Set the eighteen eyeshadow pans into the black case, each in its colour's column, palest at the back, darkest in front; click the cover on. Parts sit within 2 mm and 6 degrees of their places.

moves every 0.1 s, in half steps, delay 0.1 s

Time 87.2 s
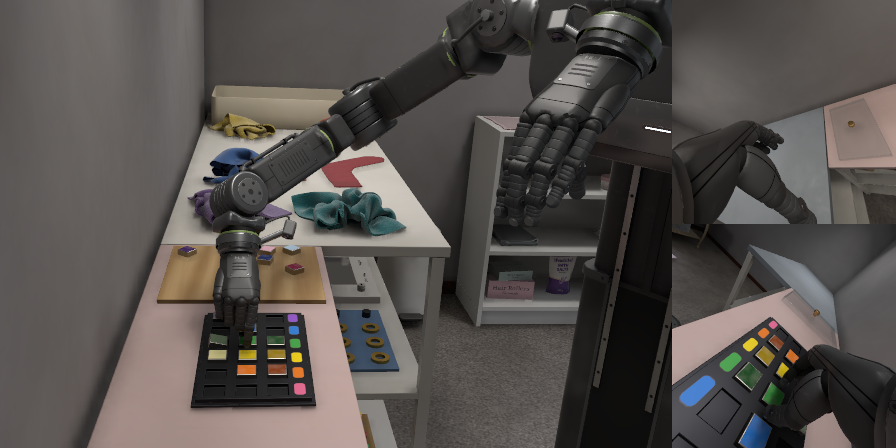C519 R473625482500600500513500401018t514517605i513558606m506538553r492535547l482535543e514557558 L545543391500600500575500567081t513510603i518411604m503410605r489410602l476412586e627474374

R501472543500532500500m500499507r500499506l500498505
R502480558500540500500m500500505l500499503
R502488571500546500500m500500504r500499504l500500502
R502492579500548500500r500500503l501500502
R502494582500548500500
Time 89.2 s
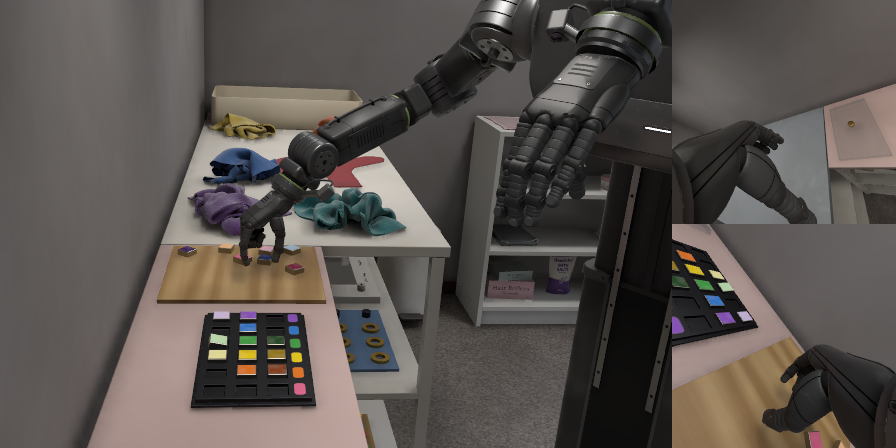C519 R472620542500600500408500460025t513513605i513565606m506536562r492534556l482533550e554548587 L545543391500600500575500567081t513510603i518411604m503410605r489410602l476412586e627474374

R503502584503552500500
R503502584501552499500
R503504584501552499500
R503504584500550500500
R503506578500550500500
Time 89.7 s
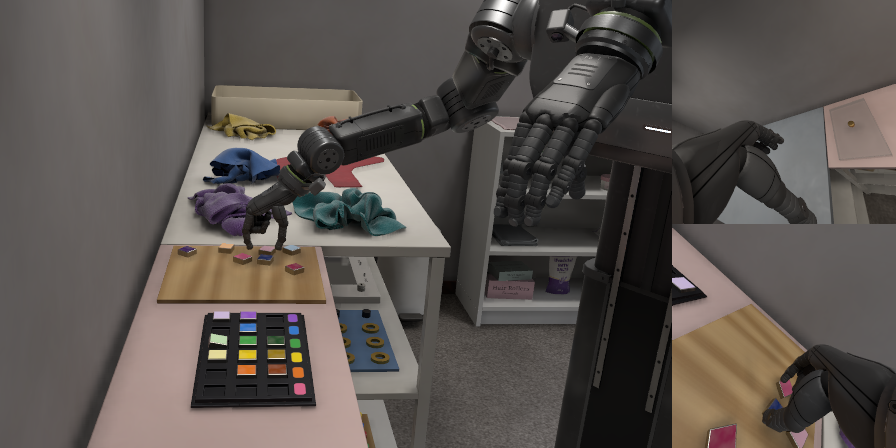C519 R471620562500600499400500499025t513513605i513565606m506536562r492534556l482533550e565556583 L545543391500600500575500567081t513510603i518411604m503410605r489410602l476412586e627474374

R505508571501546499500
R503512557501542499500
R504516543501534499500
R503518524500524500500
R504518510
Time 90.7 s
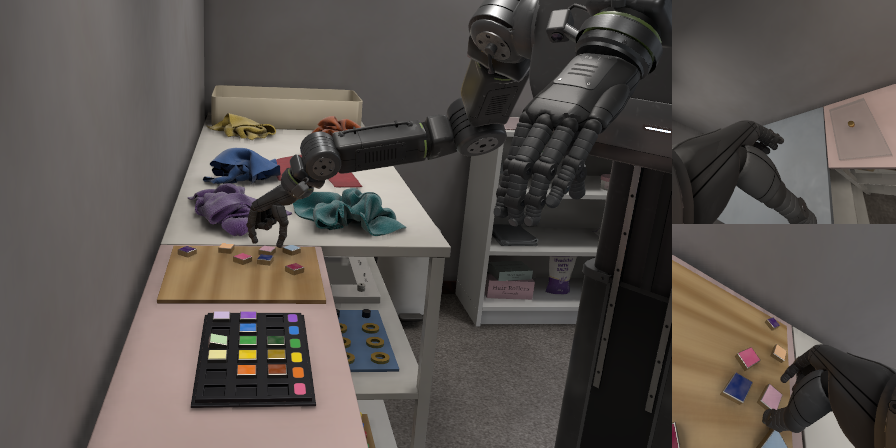C519 R472624575500600499405500532025t513513605i513565606m506536562r492534556l482533550e567563577 L545543391500600500575500567081t513510603i518411604m503410605r489410602l476412586e627474374

R503512500t500506500i500493500
R503524500
R503522500i500493500
Rt499505500i500493500
Rt499505500i500493500
Rt499505500
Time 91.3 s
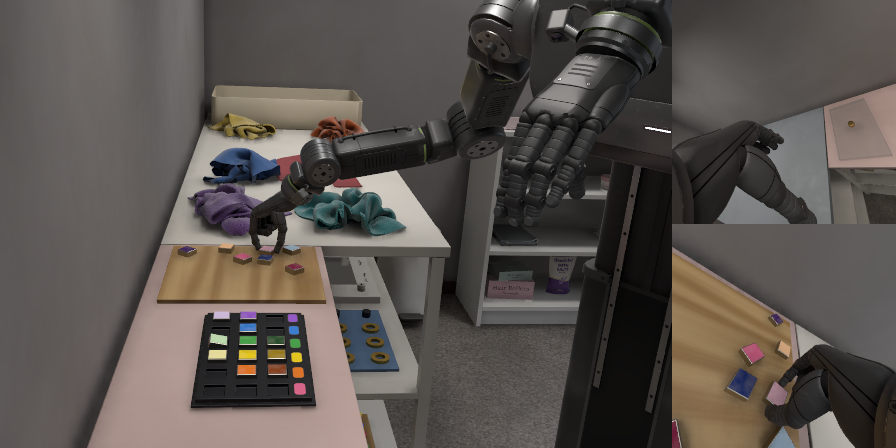C519 R472627575500600499405500532015t513519605i513557606m506536562r492534556l482533550e566564576 L545543391500600500575500567081t513510603i518411604m503410605r489410602l476412586e627474374

R503500500t501505499i501493498l500500499
R503498500t501509497i502489496m500500498r500500498l500500498
R501486501t501510497i502488496m500500497
R501472499500498500500i502490497r500500497l501500498
R501468486501490501500t501510498m500500497l501500498
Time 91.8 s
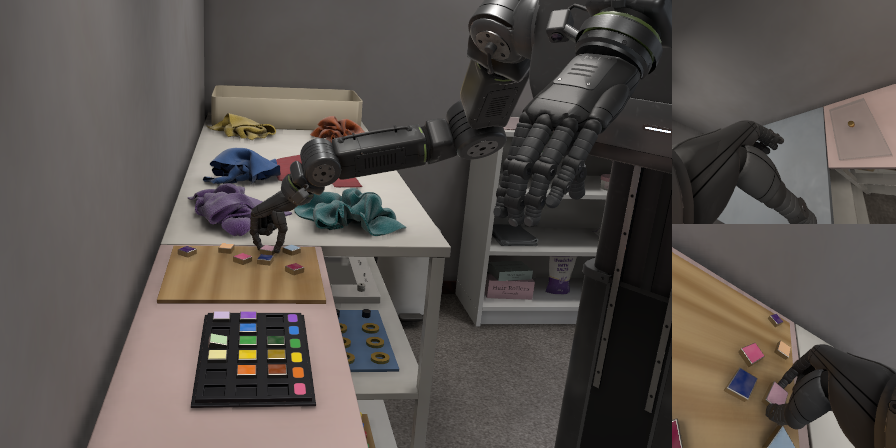C519 R471626575500600499405500532013t513520605i513554606m506536560r492534553l482533548e567564577 L545543391500600500575500567081t513510603i518411604m503410605r489410602l476412586e627474374

R501476469501480501500r500500498
R500484446500468500500
R498490423500460500500m500500497r499500498l500500498
R497494405500456500500
R498496397500452500500e470482514
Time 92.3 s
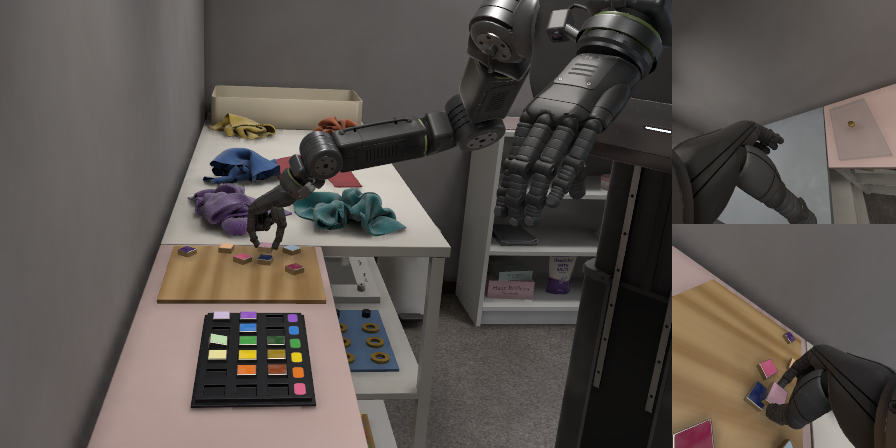C519 R471623566500600500401500514013t513520605i514554606m506537556r492534551l483533546e566561579 L545543391500600500575500567081t513510603i518411604m503410605r489410602l476412586e627474374

R498496391500450500500m500500498r500501498l500500498e461482514
R498498388499450499500e454482512
R497498387499450499500e447486507
R497498387497450500500t502510498m500501499r500501498l500501499e442486504
R497498387497450500500
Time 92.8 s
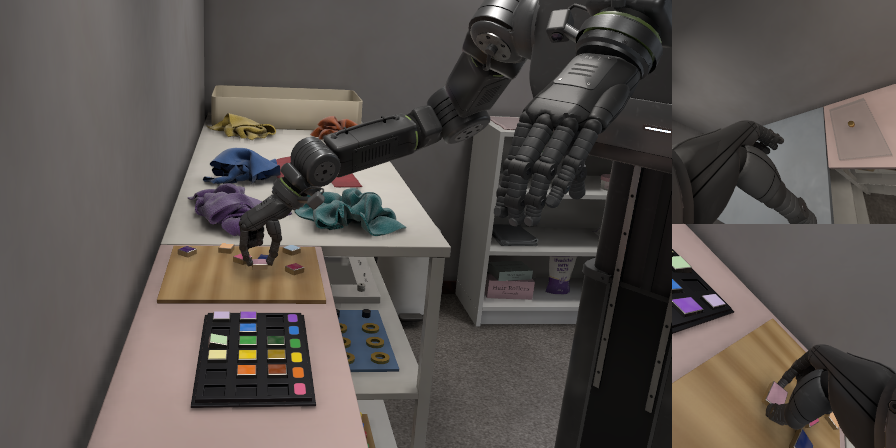C519 R470622541500600501403500476013t513520605i514554606m506537554r492535548l482534543e556558581 L545543391500600500575500567081t513510603i518411604m503410605r489410602l476412586e627474374

R498498388497450500500
R498498388500450500500
R497496387500450500500
R497498387500450500500
R495496388497450500500
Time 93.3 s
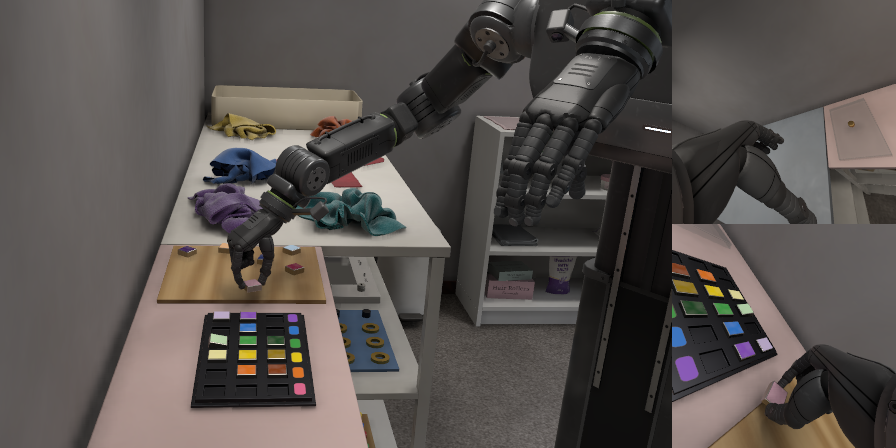C519 R470622520500600501416500446014t514520605i514554606m506538553r492536547l482534543e544556580 L545543391500600500575500567081t513510603i518411604m503410605r489410602l476412586e627474374

R495496388497450500500
R497496389497450500500
R497496389500450500500
R495496391500450500500
R495496388497450500500
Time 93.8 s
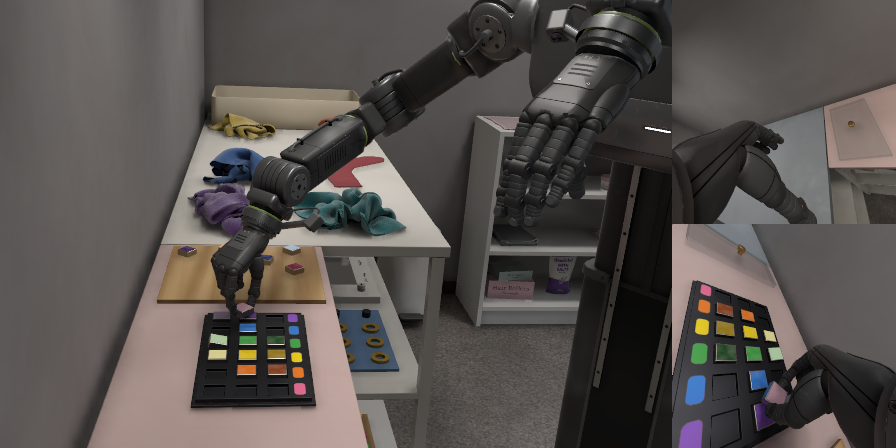C519 R469623494500600501442501418014t514520605i514554606m506538553r492536547l482534543e524556570 L545543391500600500575500567081t513510603i518411604m503410605r489410602l476412586e627474374

R495496388497448500500
R497496387497448500500
R496496385499450501500
R496496385499450501500
R497494387499450501500
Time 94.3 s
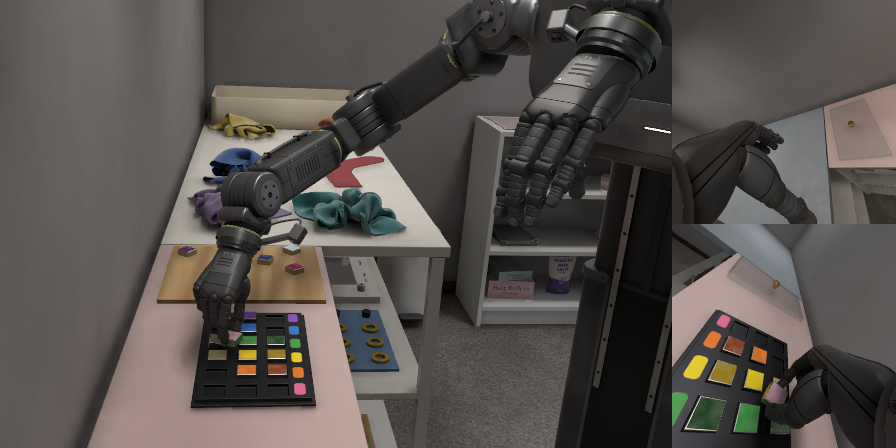C519 R468623471500600501475501403014t514520605i514554606m506538553r492536547l482534543e514562553 L545543391500600500575500567081t513510603i518411604m503410605r489410602l476412586e627474374

R497494392499452501500
R498494402500454500500
R499496422500460500500
R500498443499466501500
R502508466499478501500
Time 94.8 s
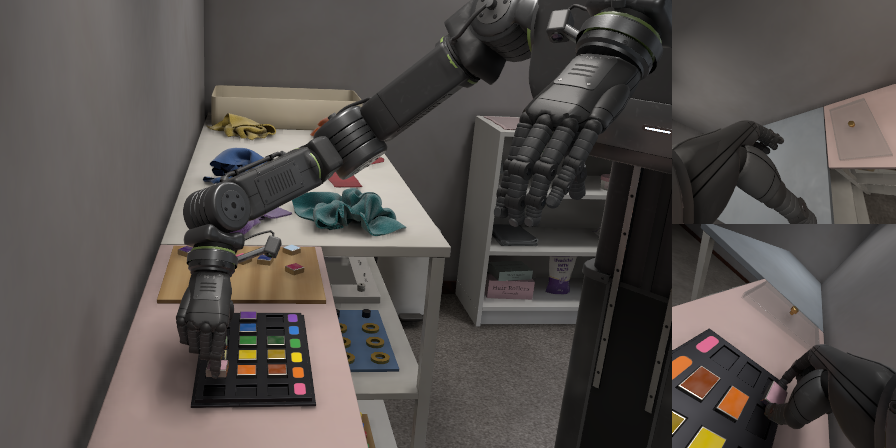C519 R467623453500600501506501400014t514520605i514554606m506538553r492536547l482534543e508565533 L545543390500600500575500567081t513510603i518411604m503410605r489410602l476412586e627474374

R502518485
R502520496
R503516500
hold
R501504501
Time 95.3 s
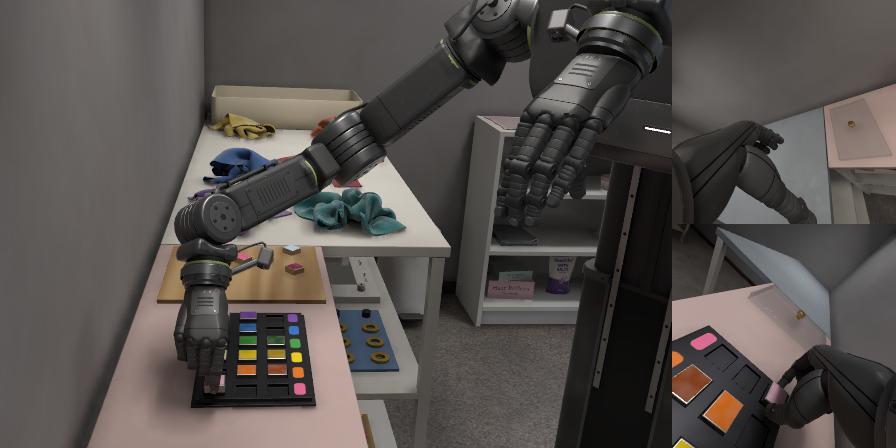C519 R467626450500600500511500401014t514520605i514554606m506538553r492536547l482534543e508566529 L545543391500600500575500567081t513510603i518411604m503410605r489410602l476412586e627474374

hold
hold
hold
R501502501t501508498i500493498
R500504500t500503500i500498500
Rt500499500i500501500
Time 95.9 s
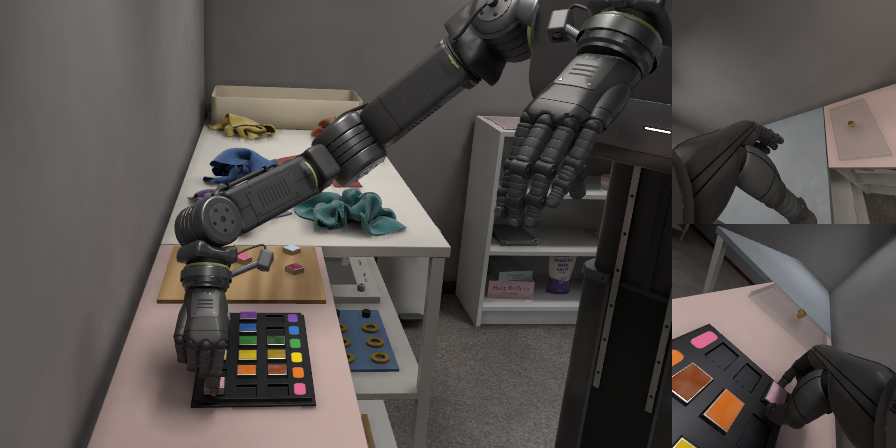C519 R467627451500600500511500401014t514520605i513554606m506538553r492536547l482534543e508567529 L545543391500600500575500567081t513510603i518411604m503410605r489410602l476412586e627474374

Rt500498500i501501500
R503488500t500498500i500502500
R503476503500502500500t500498500i500502500
R498466513500510500500t500495500i500507500m500500501r500500501l500500501
R494466527500520500500i500508500m500499505r500498503l501498502
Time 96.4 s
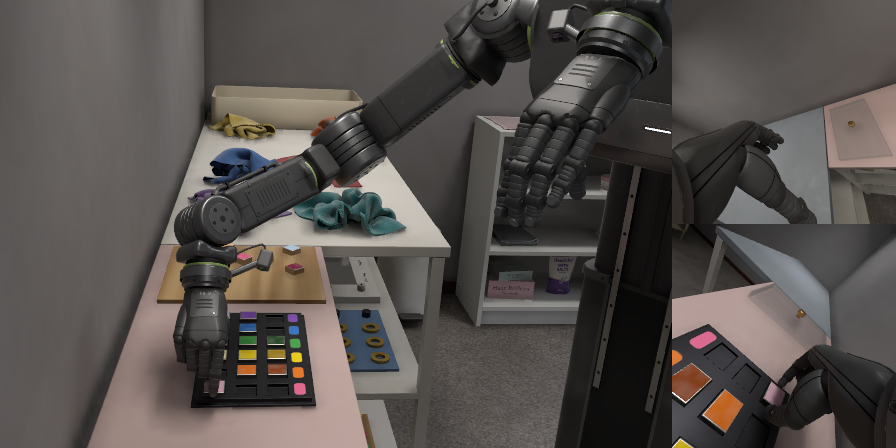C519 R467626450500600500511500401017t514517605i513557606m506538553r492536547l482534543e508566529 L545543391500600500575500567081t513510603i518411604m503410605r489410602l476412586e627474374

R489472548500530500500t499497500m500499506r500499505l500499504
R486480564500538500500m500499506r500499503
R482488578500542500500t499500500i499501500m499500504r500500502l500500502
R479492587500546500500m499500503r500500502l500500501
R477494591500546500500l500500501
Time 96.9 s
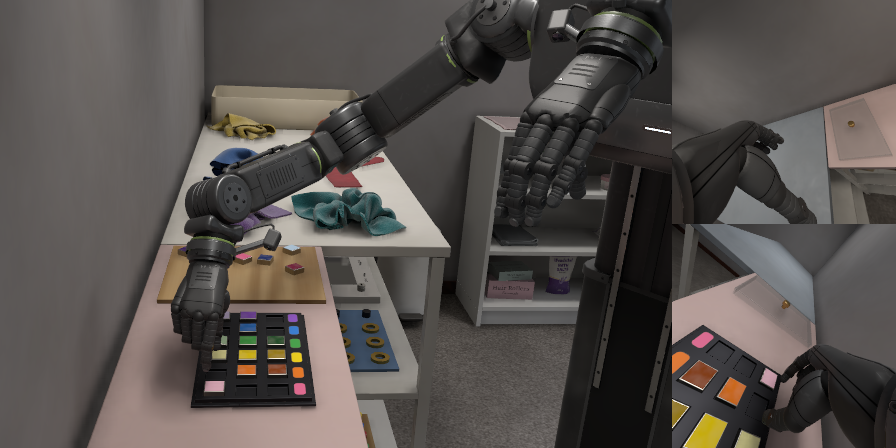C519 R463620462500600500487500401025t513513605i513565606m505536561r492534552l482533547e510563544 L545543391500600500575500566081t513510603i518411604m503410605r489410602l476412586e627474374

R477496594500548500500t500501500m500500501r500500502l500500501
R477498594500548500500r500500502l501500501
R476498595500548500500l501500501
R477498594500548500500l500500501
R477498594500546500500r500500501l500500502
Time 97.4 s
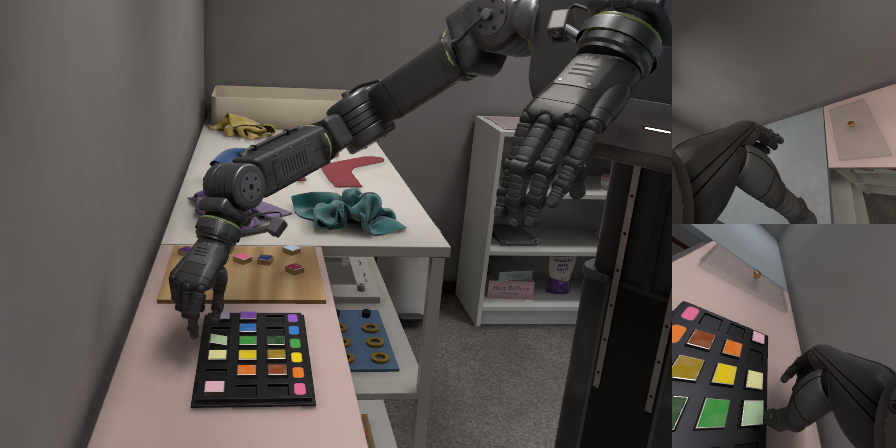C519 R458620481500600500454500411024t513514605i513565606m505536562r492534555l482533549e514558559 L545543391500600500575500566081t513510603i518411604m503410605r489410602l476412586e627474374

R477498594500548500500
R477498594500548500500
R477498594501548501500
R477498594501548501500e532494533
R477498594501548501500
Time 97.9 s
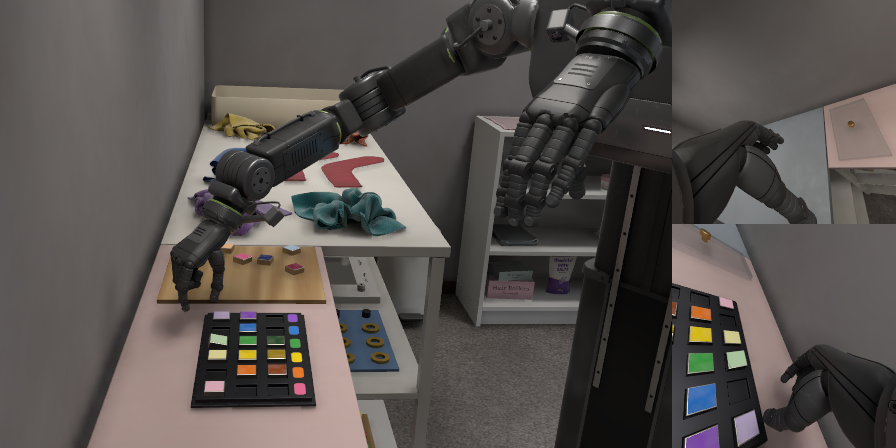C519 R453620500500600499427500432024t513514605i513565606m505536562r492534556l482533550e520553568 L545543391500600500575500567081t513510603i518411604m503410605r489410602l476412586e627474374

R477498594501548501500
R477500594503548500500
R479500592503548500500
R479500595501548499500
R479498595501548501500
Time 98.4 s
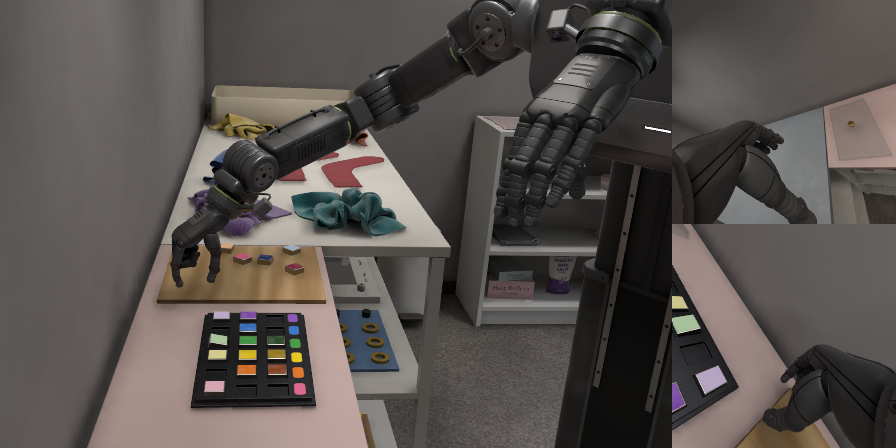C519 R447620519500600500408500461024t513514605i513565606m505536562r492534556l482533550e526554573 L545543391500600500575500567081t513510603i518411604m503410605r489410602l476412586e627474374

R479500595501548501500
R477500594501548501500
R477500594501550499500
R479500592501550499500
R480500594503548500500
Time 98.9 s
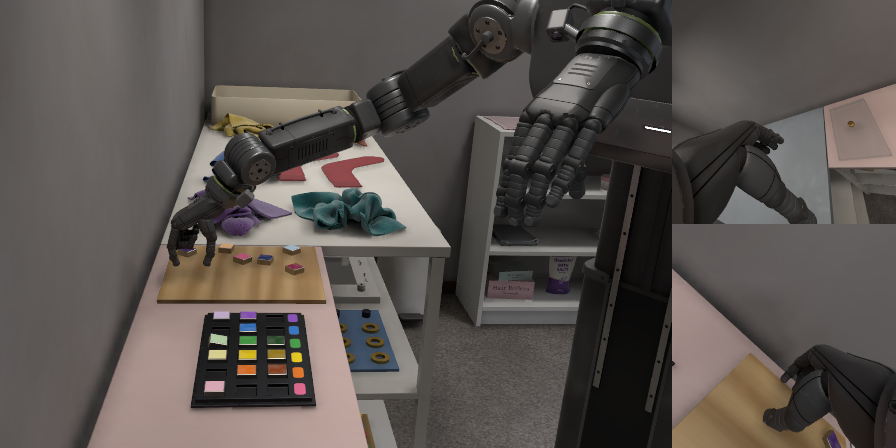C519 R442620537500600499400500490024t513514605i513565606m505536562r492534556l482533550e530556574 L545543391500600500575500567081t513510603i518411604m503410605r489410602l476412586e627474374

R480502594501548501500
R479502592501548501500
R479502592500548500500
R479502587501546499500
R482504578501544499500
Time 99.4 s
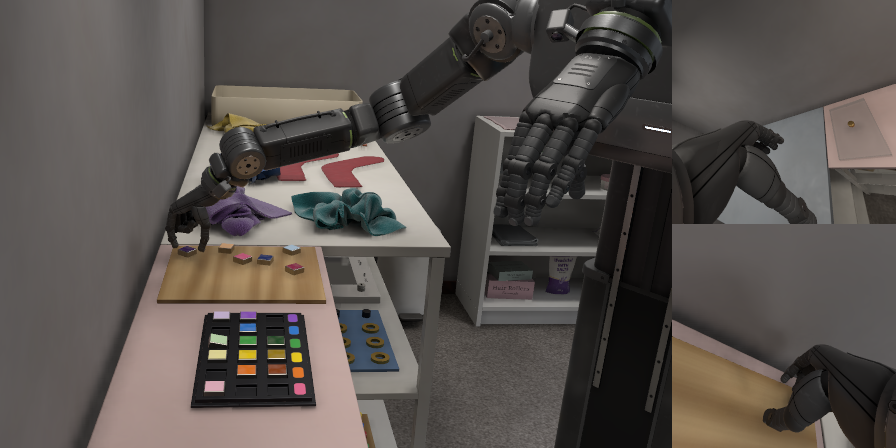C519 R437620558500600499404500528024t513514605i513565606m505536562r492534556l482533550e530559571 L545543391500600500575500567081t513510603i518411604m503410605r489410602l476412586e627474374

R486508562503540500500
R491512546503534500500
R497516527503522500500
R501518513
R503512503500504500500
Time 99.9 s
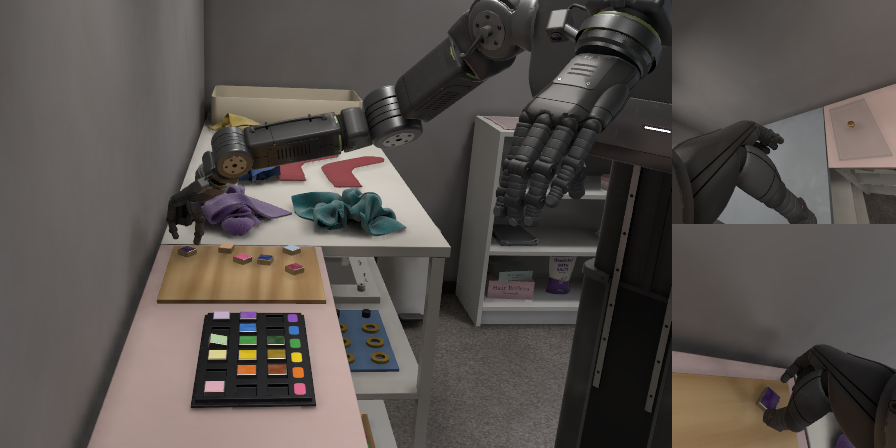C519 R434622569500600500413500550024t513514605i513565606m505536562r492534556l482533550e527560568 L545543391500600500575500567081t513510603i518411604m503410605r489410602l476412586e627474374

R503506500
hold
hold
hold
R501512499t500505500i500493500
R501524499
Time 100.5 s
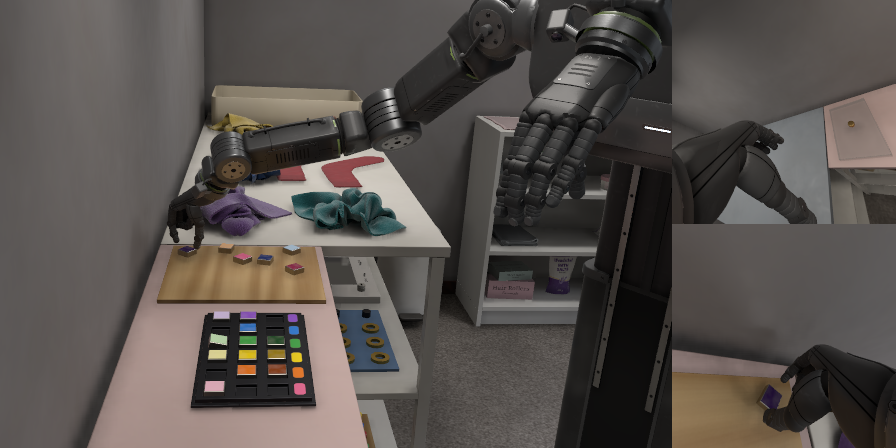C519 R434624570500600500414500551024t513514605i513565606m505536562r492534556l482533550e527561567 L545543391500600500575500567081t513510603i518411604m503410605r489410602l476412586e627474374

R503524497t500506500i500492500
Rt500505499i500492499
R503502500t500505500i501492500
Rt500501499i500497499
Rt500505499i501493498m500500499r500500499l500500499
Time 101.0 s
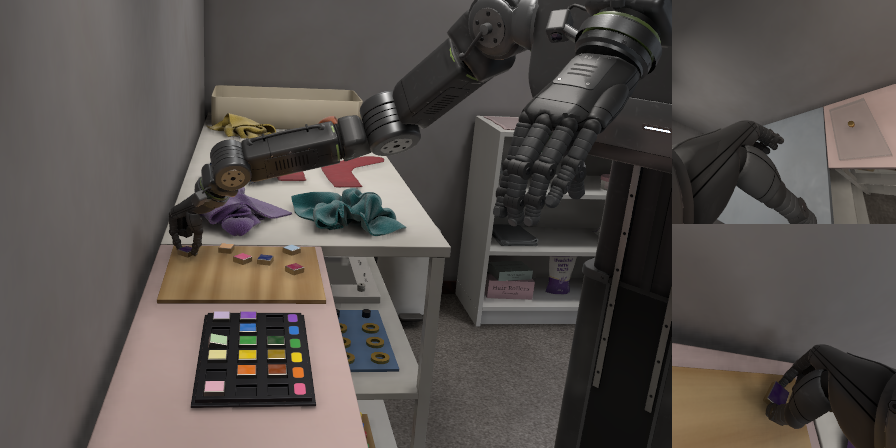C519 R434628569500600500414500551013t513520605i513556606m505536562r492534556l482533550e526562565 L545543391500600500575500567081t513510603i518411604m503410605r489410602l476412586e627474374

R503496500t500510497i501489496m500500497r500500497l500500498
R503484500t501511498i501491497l501500498
R503470497m500500497l501500498e502486517
R507468493500492500500t501510498m500500497r500500498l501500498
R512474486500480500500r500500498
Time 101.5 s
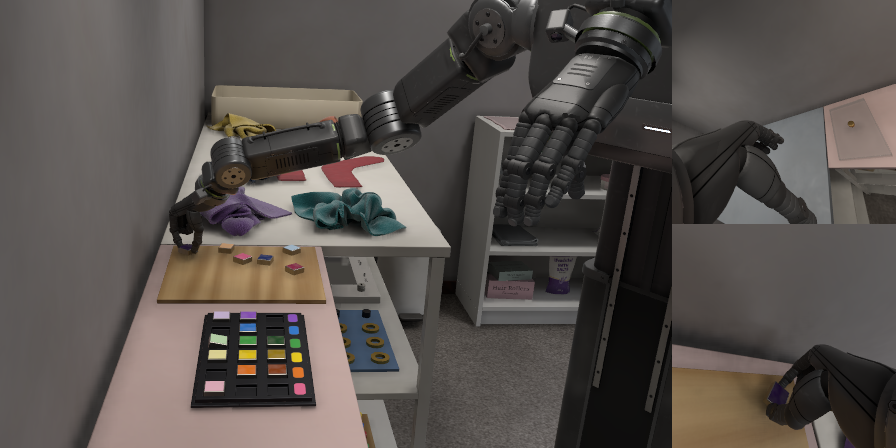C519 R434625569500600500414500551013t513521604i513555605m505536559r492534553l483533548e527561568 L545543391500600500575500567081t513510603i518411604m503410605r489410602l476412586e627474374

R521484476500470500500
R527490464500462500500i502490498m500500497r500500498l500500498
R533492456500456500500
R538494452500454500500
R541496450499452501500m500501498r500500498l500501498
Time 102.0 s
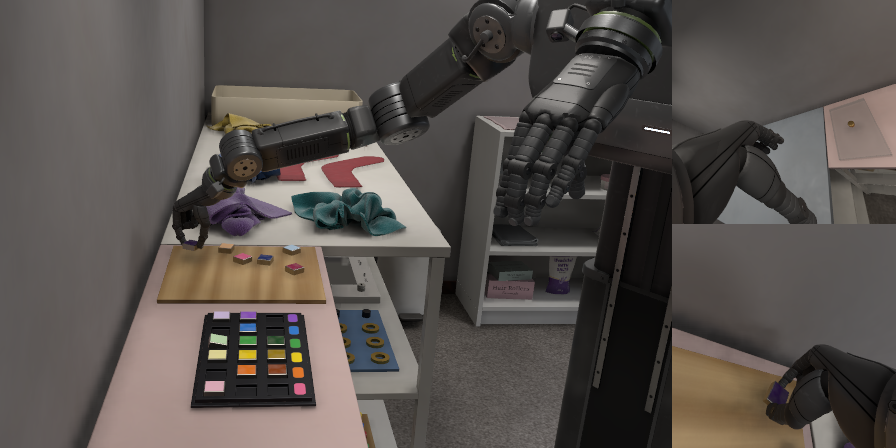C519 R437622564500600501405500532013t513521604i513555606m505537555r492534550l482533545e531558572 L545543391500600500575500567081t513510603i518411604m503410605r489410602l476412586e627474374

R539498448497452500500
R539498448499452499500
R539498448499452499500
R541498447499452499500r500501499l500501499
R541498447500450500500
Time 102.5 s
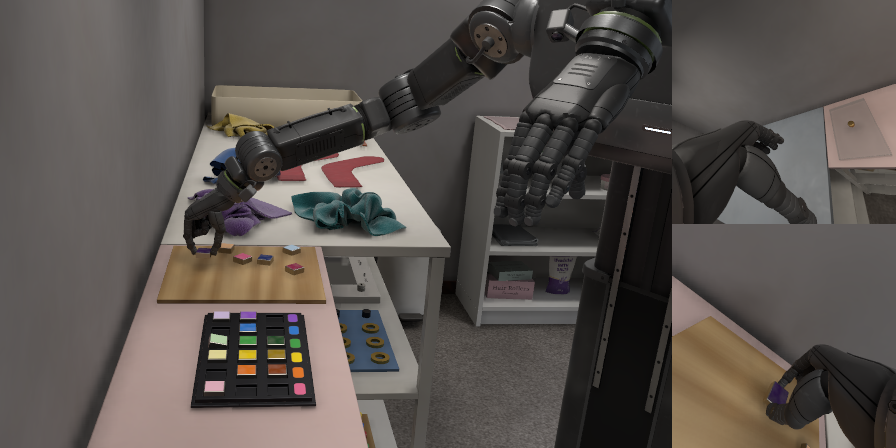C519 R446622553500600501400500495013t513521604i513555606m505538553r492534548l482534543e536553579 L545543391500600500575500567081t513510603i518411604m503410605r489410602l476412586e627474374

R539498448500450500500e492456521
R541500450497452500500
R541500450499452499500r499501500
R539498448499452499500
R539498448500452500500
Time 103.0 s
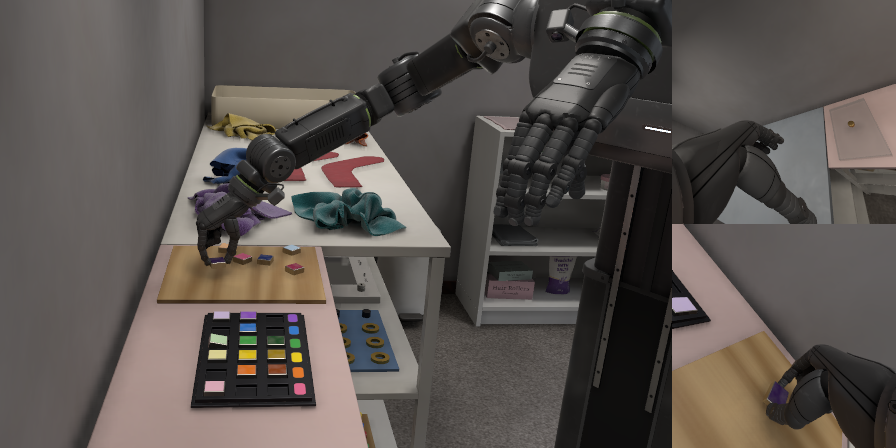C519 R454622542500600500408500462013t513521604i513555606m505538553r492535547l482535543e534544583 L545543391500600500575500567081t513510603i518411604m503410605r489410602l476412586e627474374

R541498447500452500500
R539498448499452499500e466456501
R539498448499452499500e472466499
R539498448499452499500e471474494
R539498448499450501500
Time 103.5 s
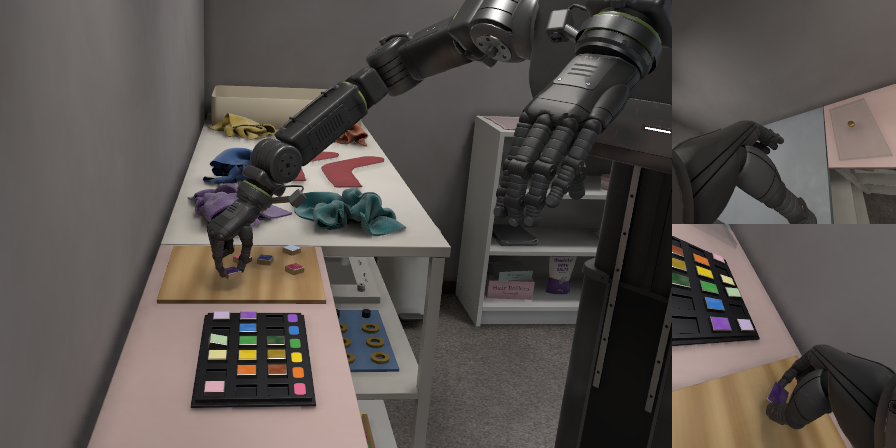C519 R461622532500600501424500435013t513521604i513555606m505538553r491535547l482535543e529538583 L545543391500600500575500567081t513510603i518411604m503410605r489410602l476412586e627474374

R541498447499450501500t502510498r500501499
R541496447500450500500
R539496448499452499500
R539496448499452499500
R539498448499452499500
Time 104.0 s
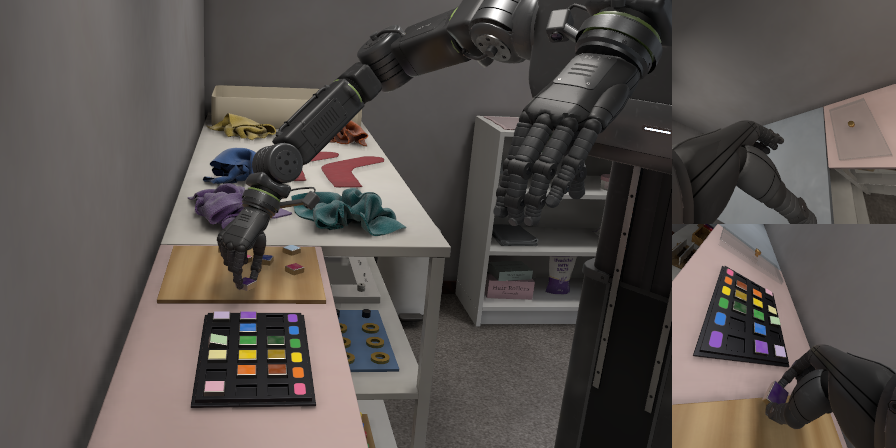C519 R469622521500600501454500411013t514521605i513555606m505538553r491536547l482535543e525537581 L545543391500600500575500567081t513510603i518411604m503410605r489410602l476412586e627474374

R539498448500452500500
R539498448500452500500
R539498448500452500500
R538498452499454499500
R533498456499456499500
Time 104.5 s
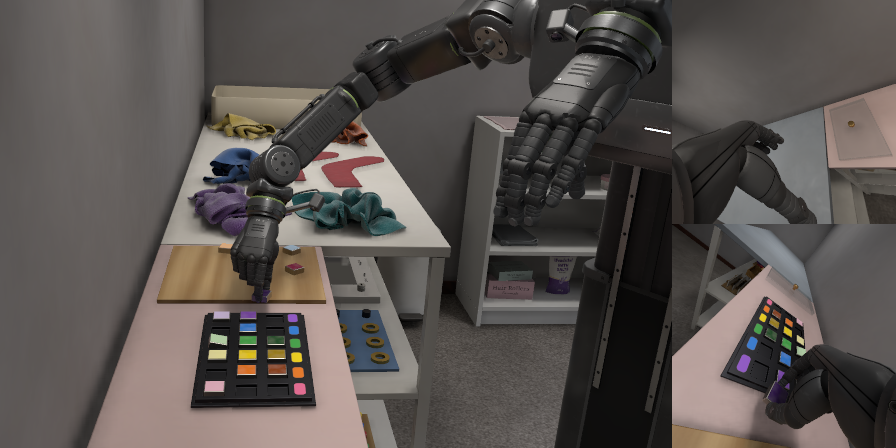C519 R476622511500600501483501401013t514521605i513555606m505538553r491536547l482535543e523540579 L545543391500600500575500567081t513510603i518411604m503410605r489410602l476412586e627474374

R527498464499462499500
R521500473500468500500
R513508485499478501500
R507518493
R504520499
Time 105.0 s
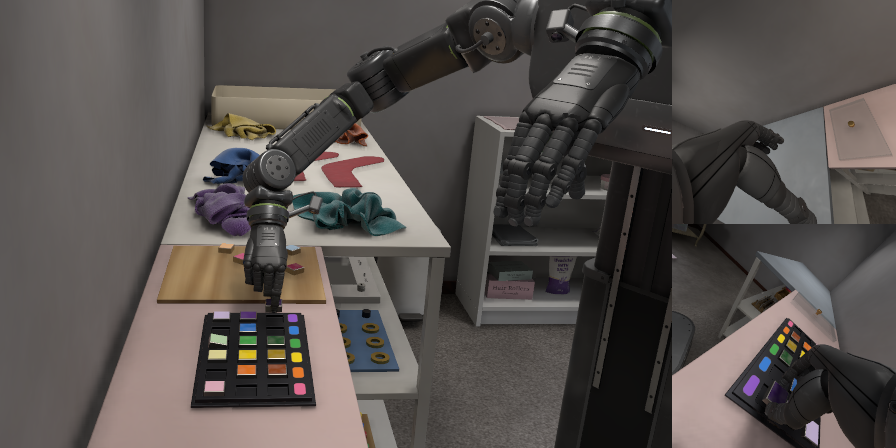C519 R481623504500600500510500401013t514521605i513555606m505538553r491536547l482535543e522546575 L545543391500600500575500567081t513510603i518411604m503410605r489410602l476412586e627474374

R503516500
hold
R503504500
hold
hold
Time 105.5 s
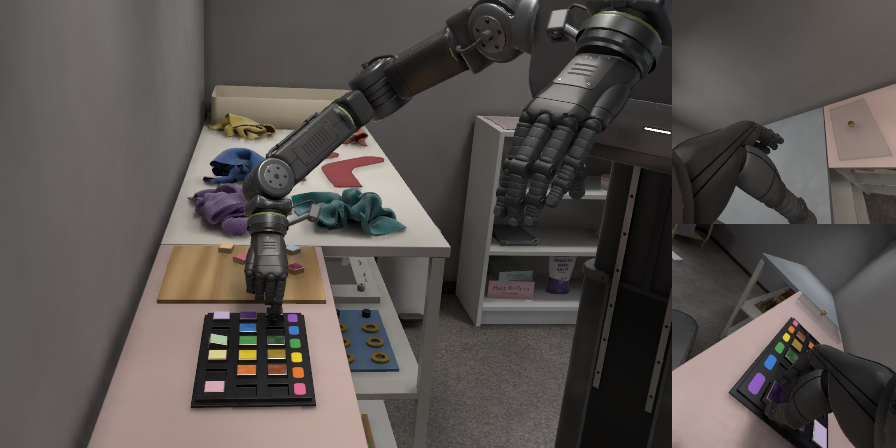C519 R482626504500600500511500401013t514521605i513555606m505538553r491536547l482535543e522548574 L545543391500600500575500567081t513510603i518411604m503410605r489410602l476412586e627474374

hold
R503500500500496500500t500505499i500495499
R504504499500494500500t500501500i500499500
R504504499500494500500t500499500i500501500
R503500500t500498500i500501500
R503488500t500498500i500502500
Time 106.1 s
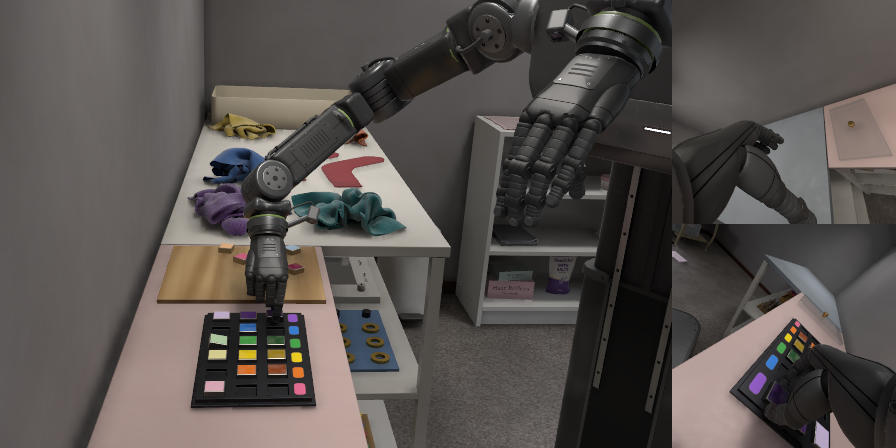C519 R482627504500600500514500401016t514519605i513556606m505538553r491536547l482535543e522549573 L545543391500600500575500567081t513510603i518411604m503410605r489410602l476412586e627474374

R503476503t500497500i500503500
R503468519500508500500t500493500i500509500m500499503r500499503l500499503e493456520
R504466540500518500500t500496500m500499506e501442531
R504472570500526500500t499498500m500499506r500498506l500498505e522442542
R506480592500532500500i500501499m500500505r500500503e550456549
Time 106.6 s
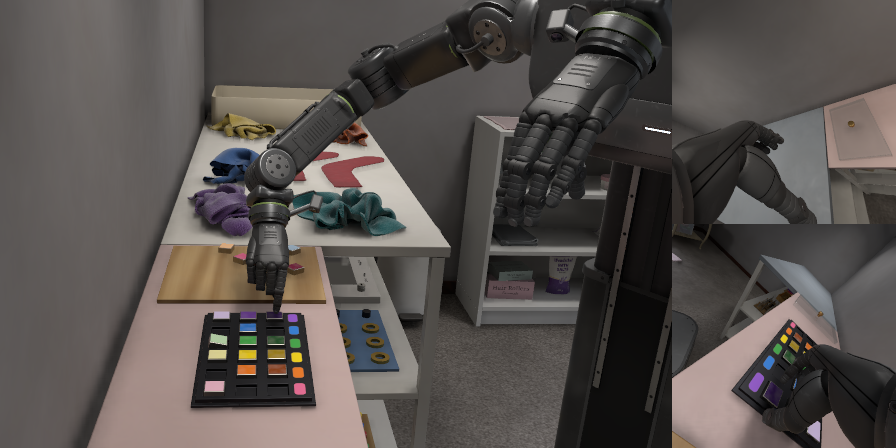C519 R482622509500600500506500400025t513513605i513565606m505536558r491535550l482534546e523541578 L545543391500600500575500566081t513510603i518411604m503410605r489410602l476412586e627474374

R506488614500536500500m500500504r500500503l500500502e585486552
R505492630501540499500r500500502l501500501e614520545
R505494642503542500500l501500501e633546533
R506496646503544500500r500500502l500500501e635560515
R507500648503544500500l500500501e626566499
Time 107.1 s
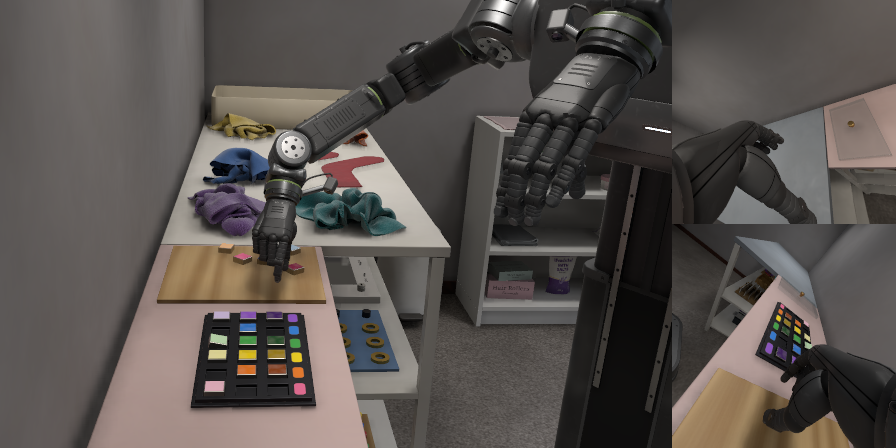C519 R482620534500600499479499402025t513514605i513565605m505536562r492534554l482533549e545544586 L545543391500600500575500567081t513510603i518411604m503410605r489410602l476412586e627474374

R510502645503544500500r500500501l500500501e610568484
R509504643501542499500r500499501e586556479
R509506641501542499500
R511506634501542499500
R510508621503540500500
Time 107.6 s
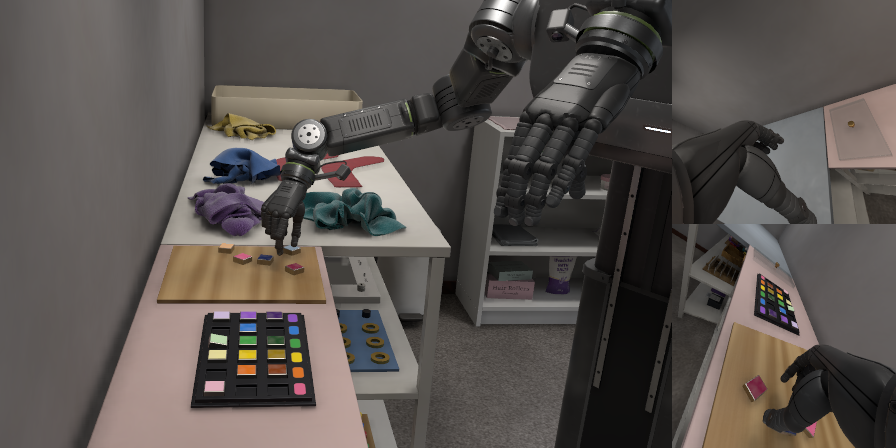C519 R482620564500600499451499413025t513514605i513565605m505536562r492534556l482533550e562554584 L545543391500600500575500567081t513510603i518411604m503410605r489410602l476412586e627474374

R508510598503534500500
R506514573500528500500
R505516541500518500500
R503518519
R503514506
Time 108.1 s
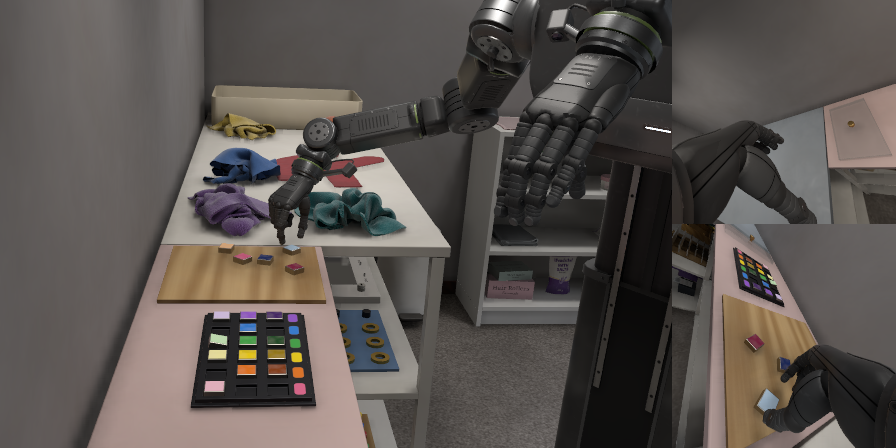C519 R483622578500600499436499423025t513514605i513565605m505536562r492534556l482533550e564555583 L545543391500600500575500567081t513510603i518411604m503410605r489410602l476412586e627474374

hold
hold
hold
hold
R503512500t500506500i500496500
R504522502
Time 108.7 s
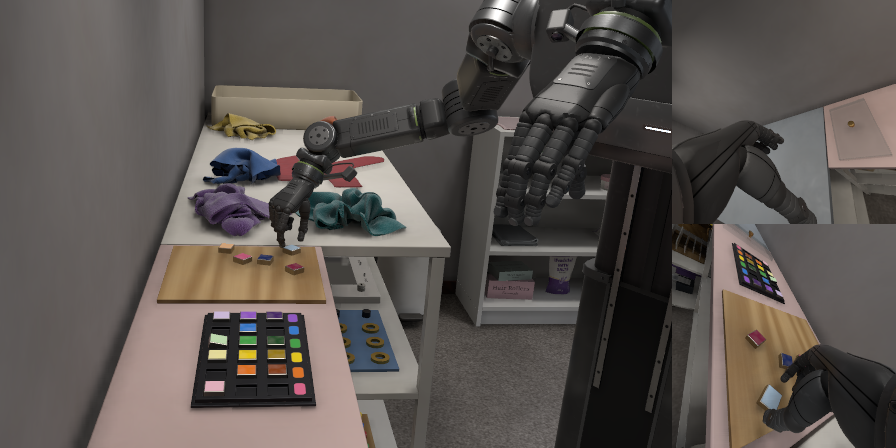C519 R483624578500600500436500423023t513515605i513564605m505536562r492534556l482533550e564556583 L545543391500600500575500567081t513510603i518411604m503410605r489410602l476412586e627474374

R504522502t500506500i500496500
R503512500t500505500i500496500
Rt500505500i500496500
Rt500505500i500496500
Rt500500499i500496500
Rt500504498i500497499r500500499
